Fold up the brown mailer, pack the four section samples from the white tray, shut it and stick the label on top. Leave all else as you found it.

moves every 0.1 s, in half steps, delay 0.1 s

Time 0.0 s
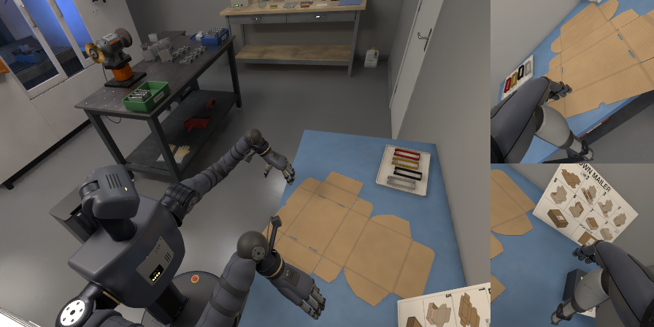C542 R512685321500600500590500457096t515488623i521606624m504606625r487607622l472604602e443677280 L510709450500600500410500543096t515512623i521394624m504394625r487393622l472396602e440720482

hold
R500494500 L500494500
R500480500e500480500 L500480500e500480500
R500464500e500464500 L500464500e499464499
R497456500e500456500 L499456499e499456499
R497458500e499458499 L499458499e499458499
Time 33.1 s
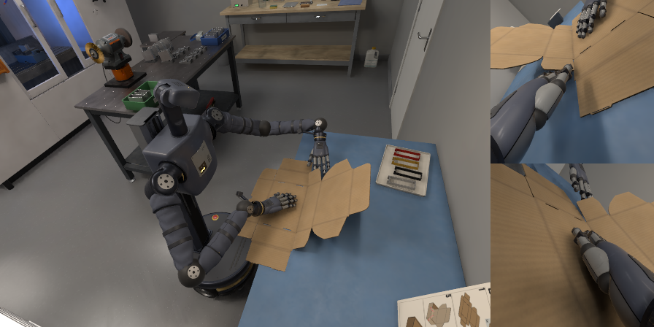C542 R506752438527595514583470548029t555604574i527643597m504654601r483645597l460623585e427716353 L561740499499599483517517597029t555396574i525359600m504347602r483355597l461379588e499714559

Ri499497504m499484515 L453434496540498497500i502497495
Rm499483515 L453440485540496494500i503497495
Rm499483516 L450450477538492495500i502496494l499496495
Ri498495505 L444460471534484497500i502496493e517468497
Ri498495506r500498503 L442470465528476500500i502496493e516462504
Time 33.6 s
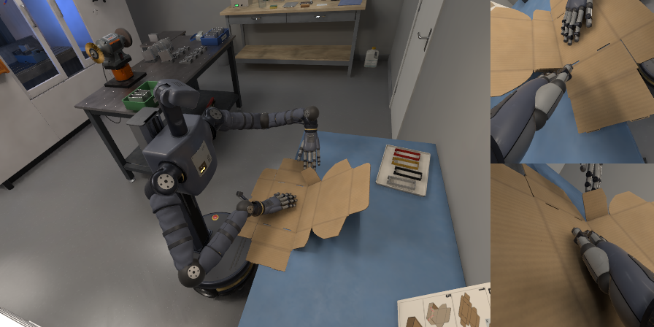C542 R506752438527595514583470548030t555604574i527643596m504654601r483645597l460623585e427716353 L549725499503598517513482598029t555396574i526359600m504347602r483355597l461381590e502707561

Ri498494506 L440480458521470501500i502497493e516462501
L441492446513464501500i502497493e514484486
Ri499495505r500499502 L444504429504458501500i501498494e514510466
Ri499495506r500499501 L452516420500458503500i499500500m500500501e514520457
L469526423500462503500i498502504m501500500
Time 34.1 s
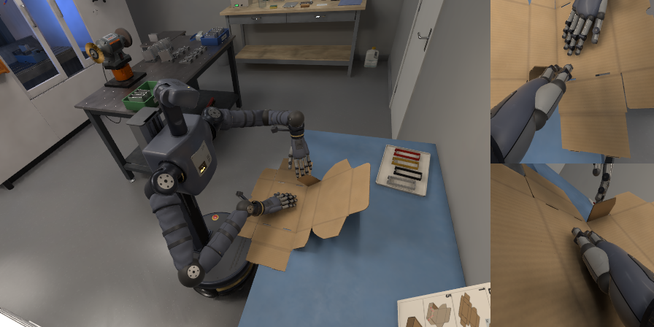C542 R505751438527595514583470548029t555604574i526643597m504654602r482645598l460623585e427716353 L532720487495594534483466592030t556396574i528355593m504348603r483355597l461379588e506701558

Ri499495505 L486528434499468501500m501499499
Ri499496504 L498528448499476501500i499502504
R500522494 L504520465500486500500i500500502m501498498
R504516496 L503510483500494500500i500499500m501498498
R507506498i499497504m500484515r500500499 L499496507500504500500
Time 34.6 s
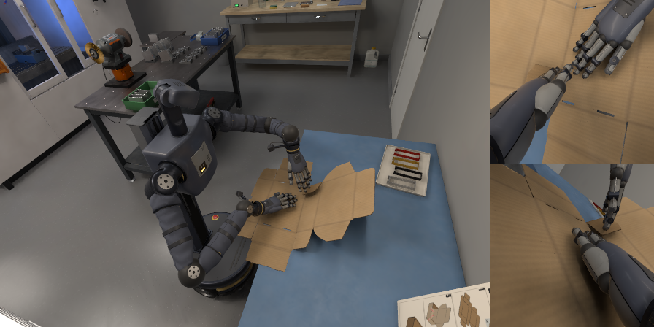C542 R506751438527595514582470548029t555604574i526642598m504653602r482644599l460623585e427716353 L527726471485594531460466585030t556396574i527357597m504347602r483355597l461379588e509706546

R508494500r500500498 L495478537500516500500i500499498
R510486501i499499501r500501497 L489462560500524500500e494462561
R507480501i501502497m498490509r500503496 L481458568500528500500i500498498e490456568
R495476479497498509500i501504496m497494505 L464472540i500499498m499501501e491476541
R478474437496492507500m497498501 L442502480503492503500i500499498e506494491
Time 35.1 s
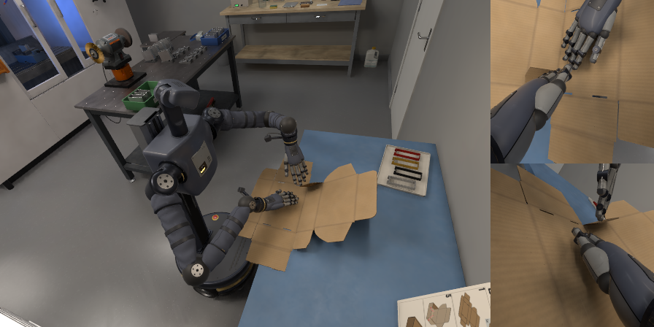C542 R507746438523597513584474548022t555604574i526641600m505641614r483641602l460623585e430712352 L523719482492594533474466590031t556396574i526357597m505346601r483355597l461379588e507699558

R465476396496486507500m499505495 L431528433504474504500e519498457
R457482369497482506500m501512489 L437538419504472501500e520512439
R459486359499480504500m501512489 L448542430504474501500e515522436
R469488366500480503500i500500499m501508492 L470538462501484501500
R480490372500482503500 L491534489i500500501
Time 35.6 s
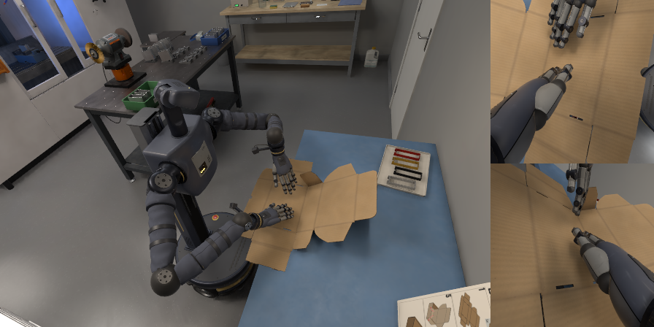C542 R497741407517598513577479561029t555604574i527643597m504652604r483642602l460623585e406690337 L507727467483593534457462582030t556396574i526356596m504347602r483355597l461379588e511702545

R490494376499482501500 L500532500
R497496377500480500500i500499500 L500530503
R503498380501482501500i500499500 L497530506l500501500
R504500384501484501500i500503496 L496528510
R508506385501484499500 L496524510
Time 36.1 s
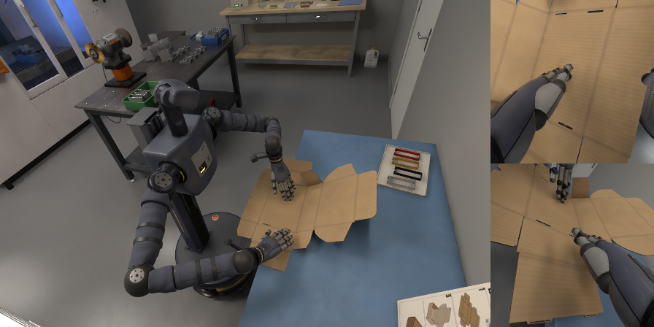C542 R495739373514598516565479573027t555604574i526638603m504653602r483642602l460623585e398687336 L507734467484593532456465583031t556396574i526356597m504344599r483355597l461380589e508706549

R517514388503484497500i501505494 Lm501504504l499496495
R530524401507486496500 Lm501504505
R549532427507488493500
R589548483505488486500e602542527
R615556528504490482500i500499500 Lm502505506
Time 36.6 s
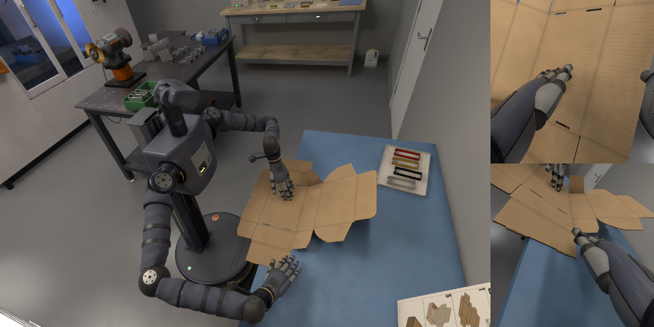C542 R503745349517596524554471579028t555604574i527641600m504653602r483642602l460623585e415696340 L506735467485594529456467583032t556396574i526356597m503343597r483355597l461380588e507706550

R580538530501494487500i500503496 Lm502506507
R527514512i500503496 Lm502506508
R503502500 Lm501506508
Lm501507509
R509504508 L501512501m502509511
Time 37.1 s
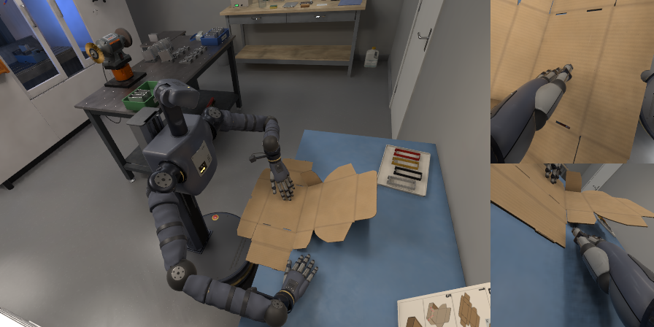C542 R516751354524594526548465581028t555604574i526640601m504653602r483642602l460623585e424700344 L506735467485595529455467583032t556396574i526356597m504343597r483355597l461379588e507706550

R525502538 Lm502510512
R532498559497500503500
R506482542493498507500 Lm501509510
R473462516489498514500
R451444502482498521500e466444472
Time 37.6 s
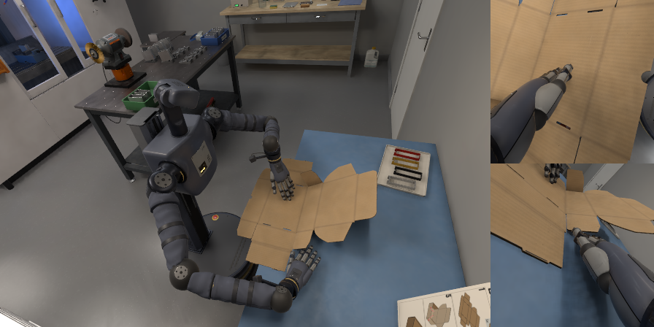C542 R519748363520595522549471582028t555604574i526640601m504653602r483642602l460623585e423697343 L507735467486595528455468584031t556396574i526356597m505344600r483355597l461379588e507706550

R445434505476496524500
R455428518471498524500i501504495r499503496 Lm502509510
R468430530468502524500i502504494 L500514506m502510510
R476436538466504523500i502504493
R479442544468506522500i502504493
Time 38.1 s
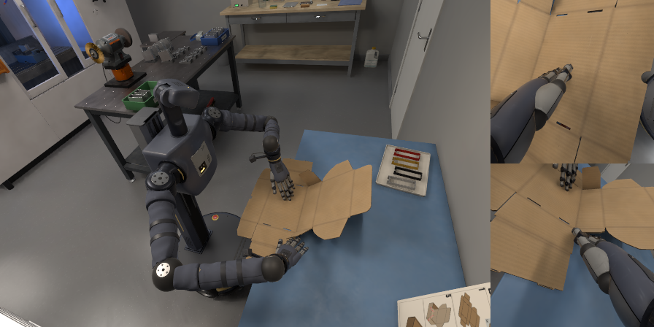C542 R506730367498600496552504585028t555604574i526641600m504653602r483642602l460623585e420682339 L507735467486595529455468584031t556396574i526356597m505345600r483355597l460379588e507706550

R479452553472514520500i502504493 Lm501512512
R478462563476522516500i502504493 Lm501513513
R480474570483528514500i502503493e527468507
R485484578489534511500 Lm501513513
R497498589494540506500i501501496
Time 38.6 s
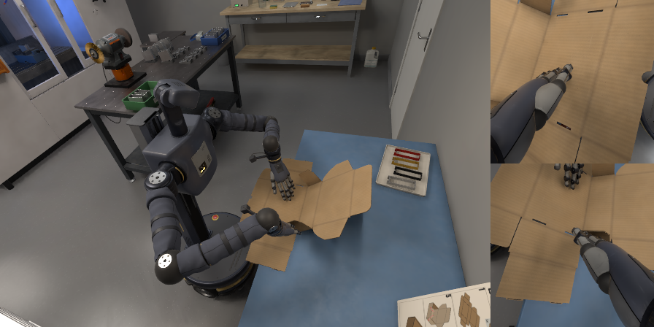C542 R499719382479595476564532570030t555604574i527644596m504653602r482642602l460623585e427674340 L507735467486595528455468584031t556396574i526356597m504345600r483355597l460379588e508707550

R508512595500544503500i500502497 Lm501514513
R519526583501540501500i499502500 Lm501514514
R526532568501534501500i499501501m501501499
R528530549501526501500i499498504 Lm501514514
R523524534500518500500i500497504m501501498 Ll500501500
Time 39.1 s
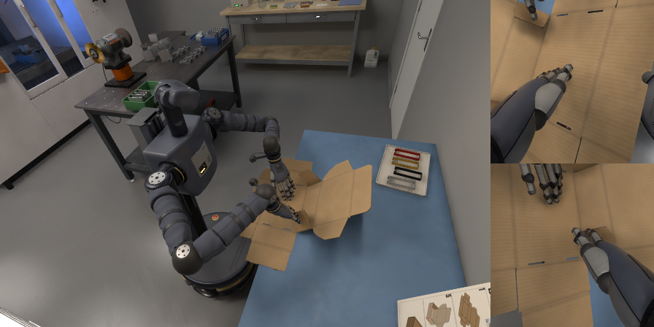C542 R502723403470594483582534545031t555604574i527647592m504653603r482642602l460623585e438674345 L507735467486595528455468584031t556396574i526356597m504346600r483355597l460379588e508706550

R514514517m501501498 Lm501515514
R501502501501500499500
R479486488501490499500i500499501 Lm501515515l499496495
R459472477500480500500m500500501
R439458465500474500500m500499501
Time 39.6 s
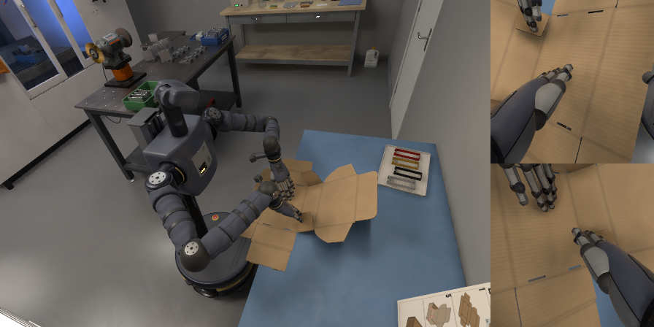C542 R501724405470594485584534542030t555604574i527644597m505654601r482642602l460623585e438675345 L507735467486595528456468584030t556396574i526356597m505346601r483355597l461381590e508706550

R427454457501470499500m500499501e423482464
R420464450508472491500e391486460
R419478446515476481500 L497516506m501515514
R424492449521482476500
R440498456522486477500
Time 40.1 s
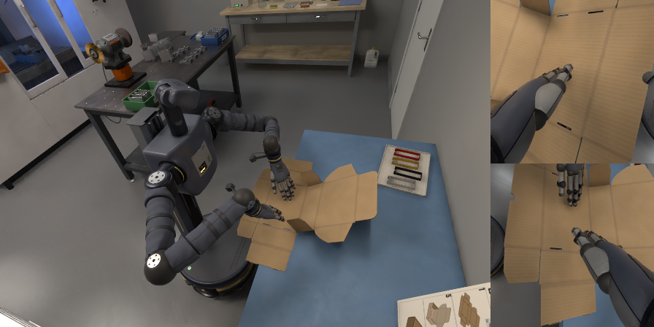C542 R481715393485598486574521564029t555604574i527643597m505653602r482642601l460623585e405674336 L507735467486595528455469584030t556396574i526356597m504346602r483355597l460379588e507706550

R469502475515492487500 Lm501515514
R493502493
hold
hold
hold
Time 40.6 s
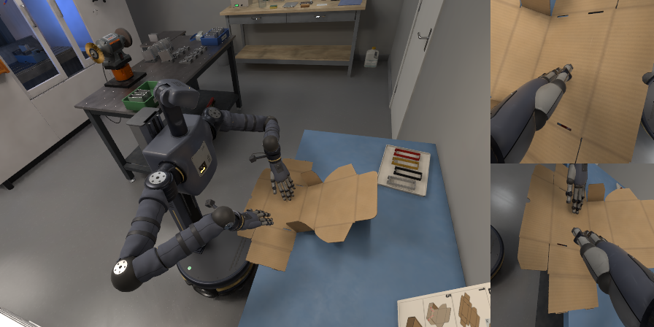C542 R476715389494600494572509569029t555604574i527643597m505653602r482642601l460623585e394674335 L507735467486595528455469584030t556396574i526356597m504347602r483355597l460379588e507706550

Lm501515513
hold
Re501516501 Le503504489
Re504528501
R501500501500500500500e504528501 Lm502515514
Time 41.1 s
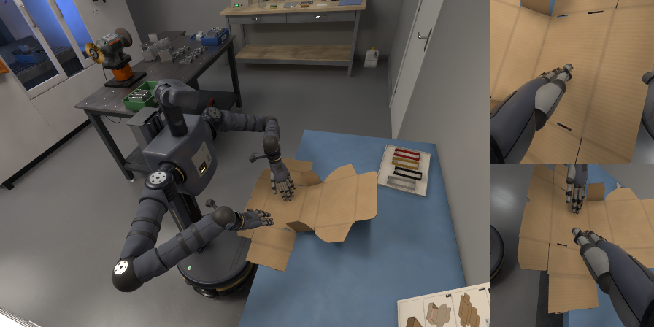C542 R475715389493600494572509569029t555604574i527643597m505653602r482642601l460623585e395677335 L507735467486595528455469584030t556396574i526356597m504347602r483355597l460379588e507706550

Re509528503
Re504530501 Lm502516515
Re506532503
Re511534506 Lm501516515
R501502499e509538506 Lm501515514
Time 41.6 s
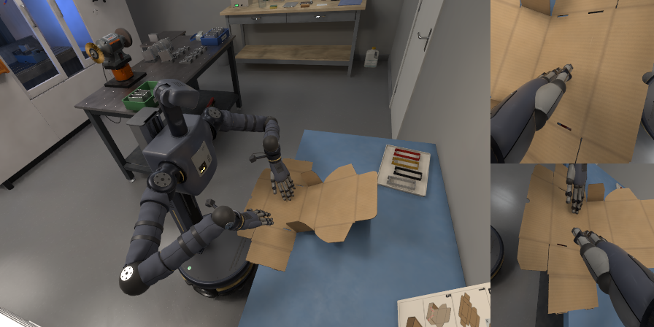C542 R476715389494600494572508569029t555604574i527643597m505653602r482642601l460623585e397686336 L507735467486595528455469584030t556396574i526356597m505347602r483355597l460379588e507706550

Re511544508 Lm501515514
Re513546510
Re516552513
Re523554517
Re523556519 Ll500501500
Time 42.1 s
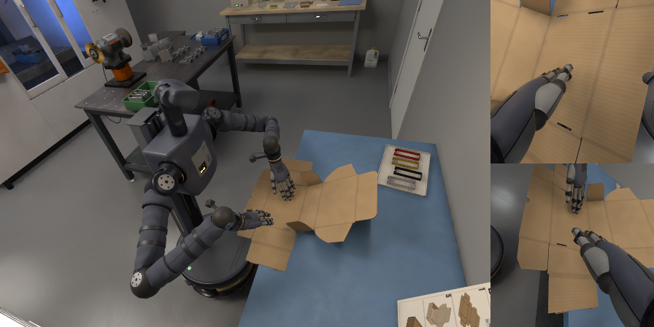C542 R475715389494600495572508569029t555604574i527643597m505653602r482642601l460623585e400699339 L507735467486595528455469584030t556396574i526356597m504347602r483355597l460379588e507706550

Re517538514
hold
Ll499496495
hold
hold
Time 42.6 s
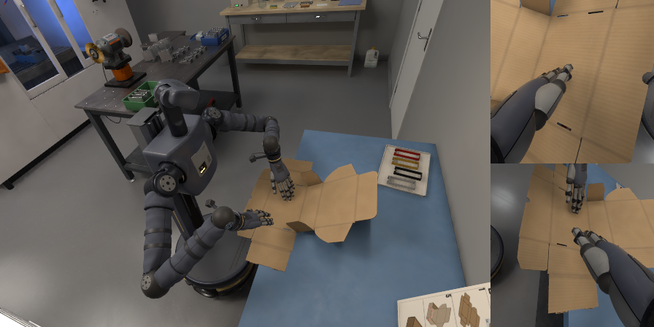C542 R475715389494600494572508569029t555604574i527643597m505653602r482642601l460623585e402704341 L507735467486595528455469584030t556396574i526356597m504347602r483355597l461381590e507707550

L499510504
L501504501
L503496500
L500488500m501513513
L499474501
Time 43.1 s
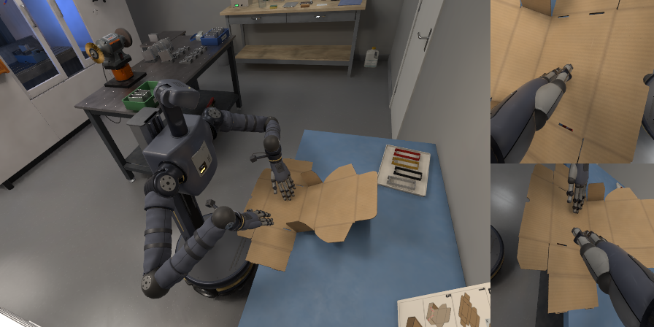C542 R476715389494600494572509569029t555604574i527643597m505653602r482642601l460623585e403704341 L507733466485594530456466583027t556396574i526356597m505353608r483355597l460380588e509705547

L500464503m500506505
L501472501m500496496
L499488499m499488489
Lm499488488
L500500500m499494494
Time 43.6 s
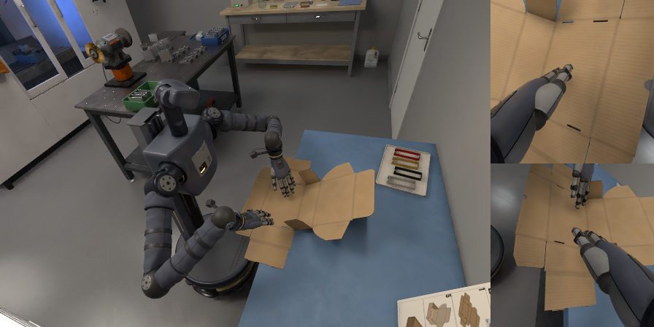C542 R476715389494600494572509569029t555604574i527643597m505653602r482642601l460623585e403704341 L507727466483593533457463582028t556396574i526356597m505351608r483355597l460379588e511703545

Lm500497497
hold
L499500501m500496495
Lm500498497
L500500503m500500499
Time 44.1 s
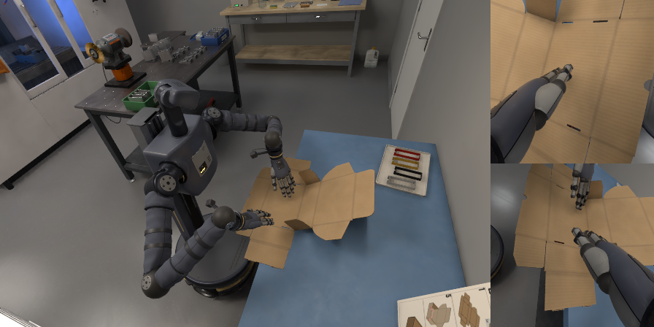C542 R476715389494600494572509569029t555604574i527643597m505653602r482642601l460623585e403704341 L507727466483593533457463582030t556396574i526356597m505346602r483355597l460379588e511703545

hold
hold
hold
hold
R504500499 L504500499 B498500499
R511500497 L508500497 B495500499
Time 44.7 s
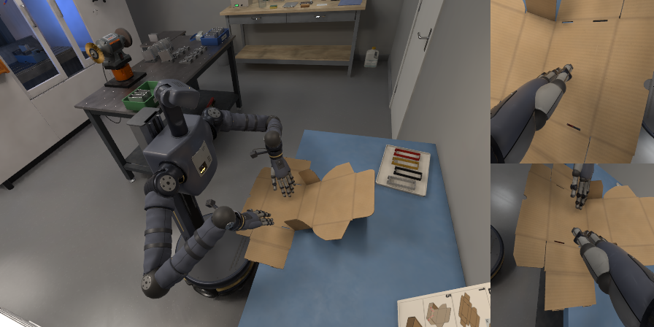C542 R476716389494600494572509569029t555604574i527643597m505653602r482642601l460623585e402704341 L507727467482593533457463582030t556396574i526356597m505347602r483355597l460379588e510703545

R513500496 L513498496 B493500500
R515498496 L515498496 B491500501
R520500494 L520500494 B489500500
R524500493 L523502491 B488500500
R525498491 L525500491 B487500500
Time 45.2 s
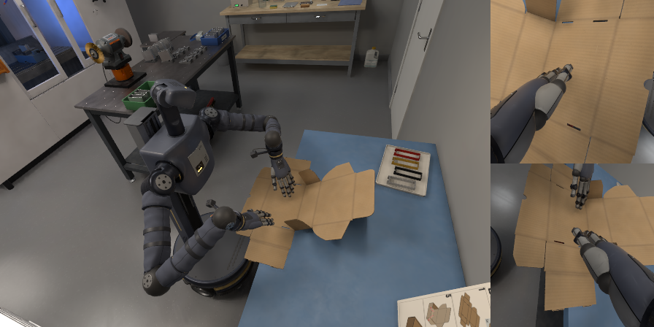C542 R476715389493600494572509569029t555604574i527643597m505653602r482642601l460623585e402705344 L507727466482593533457463582030t556396574i526356597m505347602r483355597l460379588e506702545

R527500490 L527500490l500501500 B485500501
R527500490 L528500491 B484500501
R527500493 L528498491 B485500500
R528498491 L528498491l499496495 B485500500
R528500488 L527502490 B485500500
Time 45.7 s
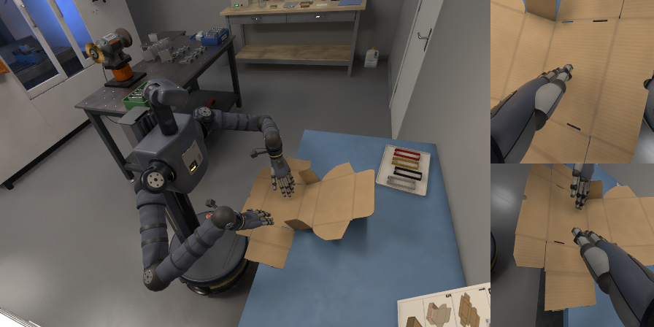C542 R476715389493600494572509569029t555604574i527643597m505653602r482642601l460623585e401706347 L507727467483593533457463582030t556396574i526356597m505347602r483355597l461382591e501701545

R525500491 L524502490 B486500500
R521500493 L523498491 B488500500
R520500494 L521500493 B489500500
R518500493 L517500494 B491500500
R513500496 L511500497 B493500500
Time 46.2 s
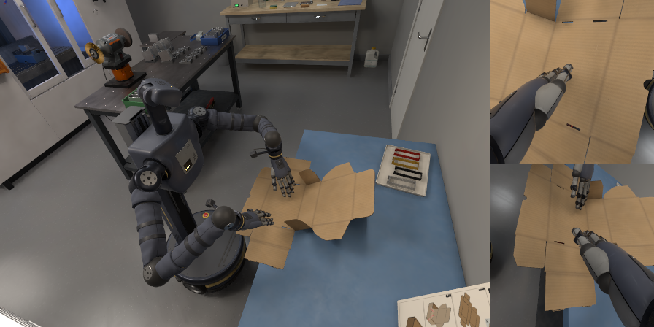C542 R476715389493600494572509569029t555604574i527643597m505653602r482642601l460623585e400706352 L507727467483593533457463582030t556396574i526356597m505347602r483355597l460380588e494700545

R508500497 L508500497 B495500500
hold
L503500500
hold
hold
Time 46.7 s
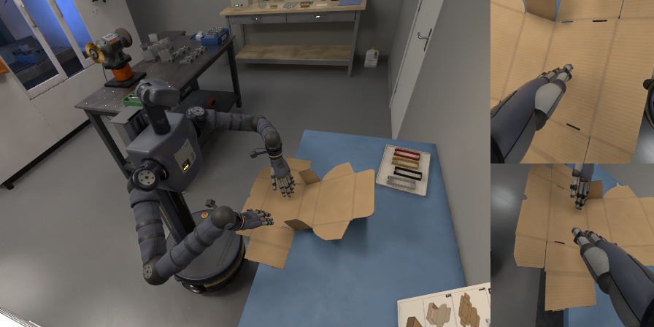C542 R476716389494600494572509569029t555604574i527643597m505653602r482642601l460623585e400706352 L507727467483593533457463582030t556396574i526356597m505347602r483355597l460379588e493700545

hold
R459512502510494490500 L514494497503522508500
R418526504521488481500e367502476 L530488493504546518500l500498497
R414526503521488481500e358486479 L530486487504548518500
R435518507517490486500 L522488486503536514500
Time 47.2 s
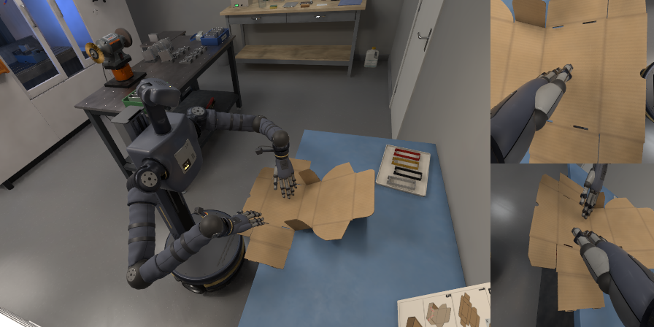C542 R465719390502600503568496573029t555604574i527643597m505653602r482642601l460623585e386707350 L511725466482590539479458588030t556396574i526356597m505347602r483355597l460379588e494698541

R452516512514492489500 L521494490503528511500
R458516512513494490500 L523498491502526510500
R456516508513494490500 L520496488502528510500
R453516508513494490500e428472508 L518494487502528510500
R454526516514494489500e432500521 L515496487503524508500
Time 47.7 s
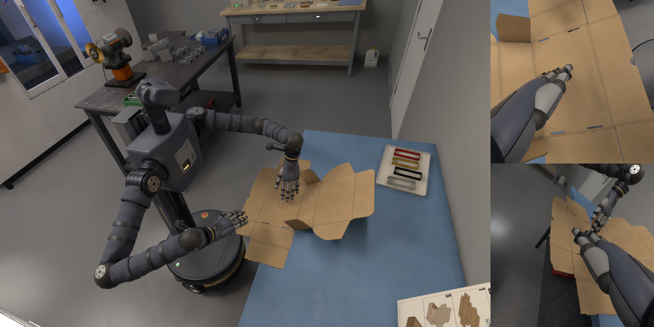C542 R451723393515597518561477576029t555604574i527643597m505653602r482642601l460623585e356699350 L517724462485587546512455589030t556396574i526356597m505347602r483355597l461380588e496693528

R452538526517494488500 L515498490502518507500e504478470
R448546530518494487500 L513500490502516507500e504472476
R447546529518496487500 L513498490503516506500e502472472
R447550532520496488500 L511498489501516504500e500482469
R445576547524494484500 L507506493500510503500
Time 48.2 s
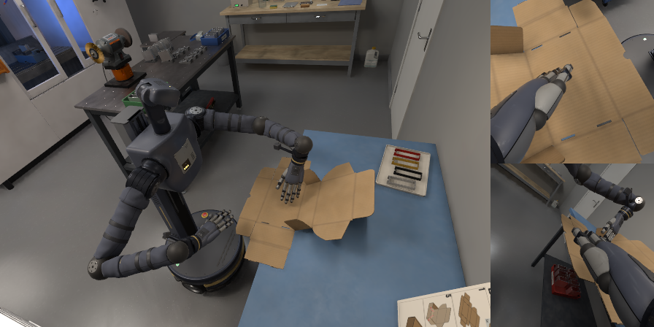C542 R438735402526590535553456573029t555604574i527643597m505653602r482642601l460623585e338717367 L521723460487585550529455584030t556396574i526356597m505347602r483355597l461380588e497687520

R446608564529494481500 L504518499
R471612573525496483500 L501528501
R508596575517498488500 L500534500
R532582582510498493500 L501536504
R539576591507498496500 L503532508
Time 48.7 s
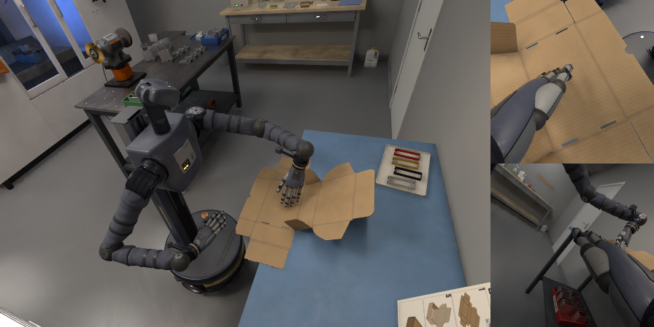C542 R434761422536577553543436563029t555604574i527643597m505653602r482642601l460623585e333735393 L522730459488586550531455584031t556396574i526356597m506346600r483355597l461379588e496690520

R537560591506500497500 L503528511
R536544583504500499500 L502532513m497501502
R542528566501500499500 L502530510m496503505
R552514550 Lm495505507r498503503
R564506537 Lm494505506
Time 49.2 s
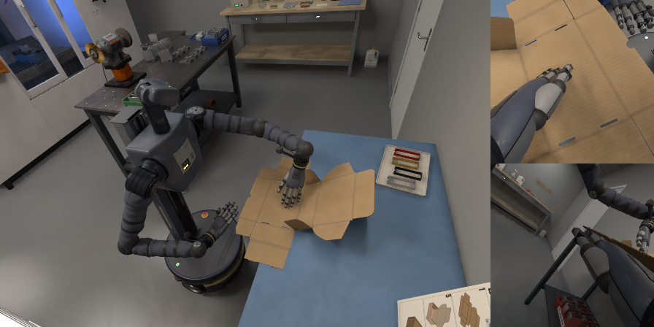C542 R444772442538574555541433562029t555604574i527643597m505653602r482642601l460623585e340743402 L522733461488588545530460586033t556396574i526356597m508342596r484352593l461379588e496692523

R574502527 Lm494505507r497503504
R574502516 Lm493506507r497503504
R565500505 Lm493507508
R549486495 Lm492507509r496505506
R534470491 Lm492509510r496506507
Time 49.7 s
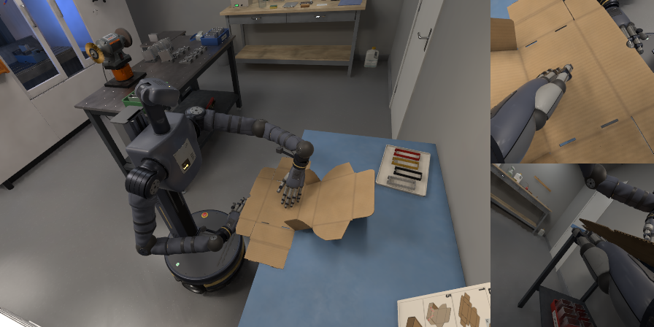C542 R462772448538574555542433562029t555604574i527643597m505653602r482642601l460623585e357751404 L522733461488589544531461587032t556396574i526356597m507342597r483353594l461379588e496693524

R514452497504502499500 Lm491509510r496506507
R497440506506502497500 Lr497506507
R492430506501504499500 L500522506m492510511
R494422500493510504500m499500500 Lm492511511
R503414489478506517500e535490450 Lm492512512
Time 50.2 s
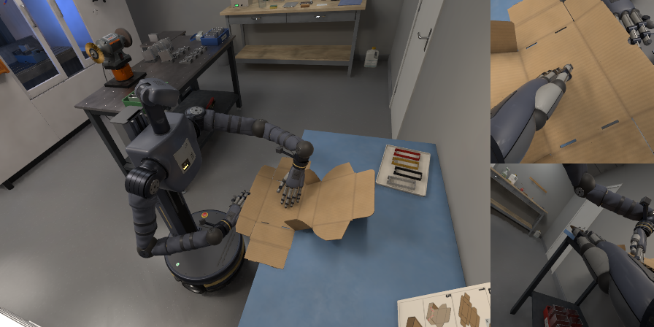C542 R463755448539575553545434560028t555604574i527643597m504652603r482642601l460620588e360750400 L522732461488589543531462587031t556396574i526356597m506344599r482355597l461379588e496693524

R514410472461502529500m500502498e594486424 Lr498505506
R533418460452502535500m500501499e645476420 Lr498504504
R552428458451504536500e677460433 Lm491513513r499504504l500501500
R562444460457506533500e669450455
R567464465464506526500e640448477 Lm491513513
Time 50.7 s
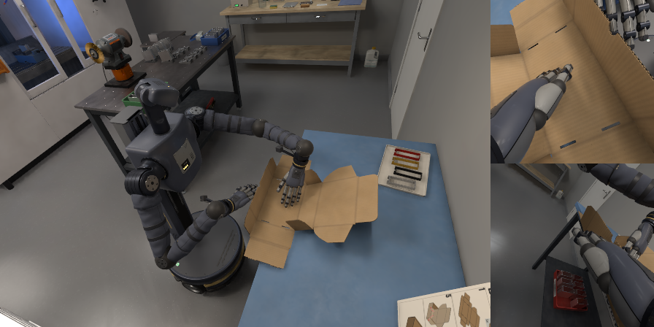C542 R470736438513598517560479577029t555604574i527643597m504653602r482642601l465620589e396742383 L522732460488590543531463588030t556396574i526356597m503346601r479358601l461381590e496693524

R566484469473506522500l495505494e606454492 Lm494512512r501502501l499496495
R562496477480506517500l495504494 Lm494512512r502501501
R545504482486506511500l494504495 Lr503501500
R521506493494502506500l494502497 Lm495512511r503501499
R482504504507498496500l495501498 Lt500499500r503501499
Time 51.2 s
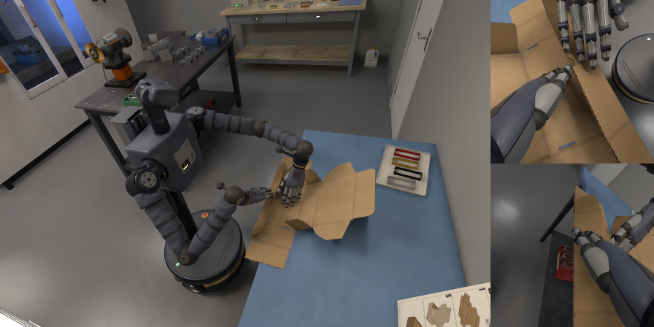C542 R481733432501600500564500577029t555604574i527643597m504653602r486642602l461626582e414734381 L522732460488590543530462587030t554396574i526356597m503346602r480358601l461380588e496693524

R441502518518496487500r496503496 Lr503500498
R415508521515496490500r497504495 Lt501500500m495513512r503501499
R411516517506500500500r499503496e422528497 Lm495514513
R418524510499504507500r500503496l500499501 Lr501500499
R428530502497506509500r501503496l500497503 Lm496515514r500500501
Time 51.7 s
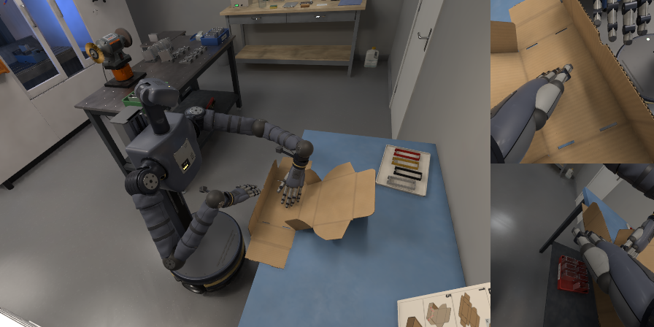C542 R461734438509599508563488577029t555604574i527643597m504653602r482642601l458628578e395741380 L522732461487589543530462587031t556396574i526356597m503345599r484358598l461379588e496693524

R453526496497504509500l500496504 Lr499500502
R483516495r500503496l499497503 Lm496515515r499500502
R499506499l501500499 Lm497515515r499499500
Rl501501499 Lm497516515r498500500
Lm497516516r498499499
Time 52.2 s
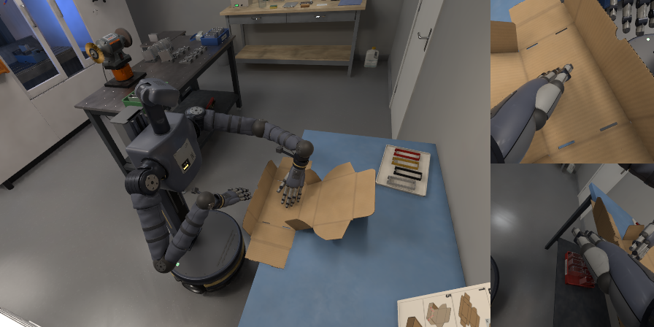C542 R454738438506600507564491576029t555604574i527643597m504653602r483642601l459622586e388741379 L522732461487589543530462587030t556396574i526356597m503345600r484357599l461379588e496693524

Lm497517516
R504502499 Lr498499499
R506504497 Lr498499499
Rl500501498 Lm498517516r498499499
Lm498518516r498499499
Lr499499499
